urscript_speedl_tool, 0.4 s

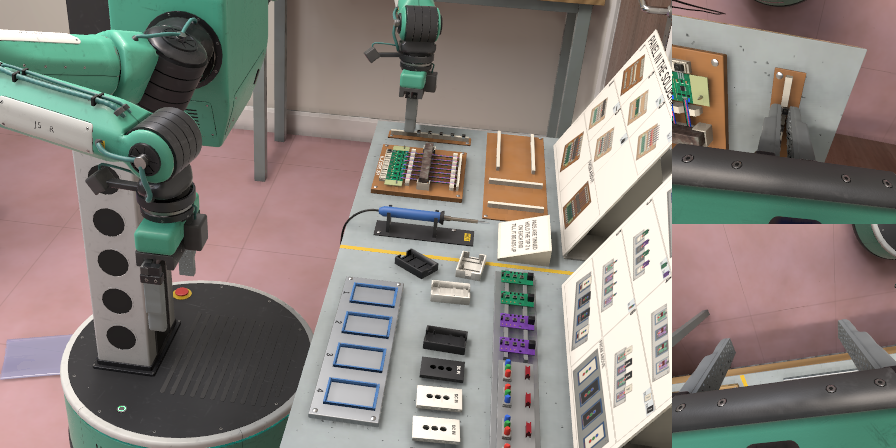R -184 693 961, 0 100 0, 16 0 99, 110. L 180 815 1741, -2 99 -11, 19 11 98, 8. Base. Camera 1621, 2 52 85, 100 -3 0

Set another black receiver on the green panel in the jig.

speedl(in_tool([0.000, 0.000, 0.000, 0.00, 0.00, 0.00]), a=5) # right
rq_move(0) # right
speedl(in_tool([0.001, -0.003, -0.012, 0.00, 0.00, 0.00]), a=5) # left
rq_move(244) # left
set_base([0.000, 0.000, 0.000])
